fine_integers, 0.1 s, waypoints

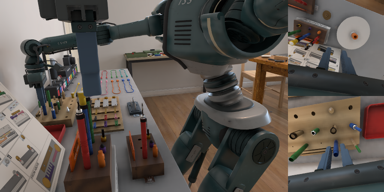R 589 -252 92, -1 -1 -100, -5 100 -1, 23. L 382 356 290, 1 -1 -100, 0 100 -1, 27. Base. Camera 378 633 354, -21 -93 -30, -97 24 -5
58891,-25224,9241,809,-31341,94,2300,38244,35612,29047,-36,31289,-186,2672,0,0,0

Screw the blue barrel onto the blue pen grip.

58892,-25207,9335,706,-31361,82,0,38203,35646,29043,-35,31289,-184,2672,12,30,-4
